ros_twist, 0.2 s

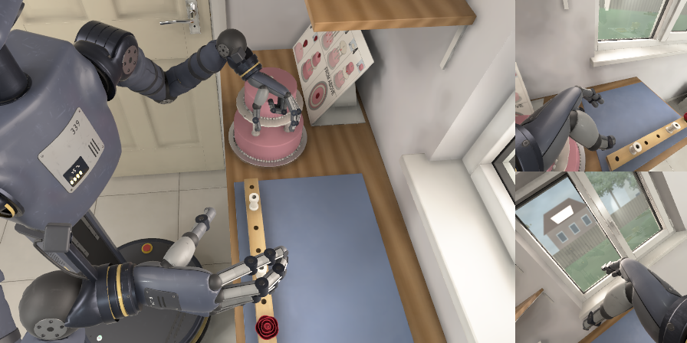R 493 -118 538, 37 91 -21, 92 -33 21, 96, tips 15 -12 123, 21 106 124, 4 106 125, -13 107 122, -28 104 102. L 422 313 262, 21 -60 -77, -95 -32 -1, 69, tips 15 -6 124, 24 -89 125, 6 -90 125, -10 -40 65, -21 -39 59. Base. Camera 571 -314 980, -17 55 -82, 95 31 2

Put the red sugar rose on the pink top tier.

right_twist: {linear: {x: 0.000, y: 0.000, z: 0.000}, angular: {x: 0.00, y: 0.00, z: 0.00}}
right_gripper: {position: 0.096}
right_thumb: {thumb_x: 0.000, thumb_y: 0.000, thumb_z: 0.000}
right_index: {index_x: 0.000, index_y: 0.000, index_z: 0.000}
right_middle: {middle_x: 0.000, middle_y: 0.000, middle_z: 0.000}
right_ring: {ring_x: 0.000, ring_y: 0.000, ring_z: 0.000}
right_little: {little_x: 0.000, little_y: 0.000, little_z: 0.000}
left_twist: {linear: {x: 0.071, y: -0.214, z: -0.067}, angular: {x: -0.07, y: 0.01, z: -0.28}}
left_gripper: {position: 0.067}
left_thumb: {thumb_x: 0.000, thumb_y: 0.000, thumb_z: 0.000}
left_index: {index_x: -0.001, index_y: 0.006, index_z: 0.000}
left_middle: {middle_x: 0.000, middle_y: 0.008, middle_z: 0.000}
left_ring: {ring_x: 0.000, ring_y: 0.000, ring_z: 0.000}
left_little: {little_x: 0.000, little_y: 0.000, little_z: 0.000}
cmd_vel: {linear: {x: 0.000, y: 0.000}, angular: {z: 0.00}}
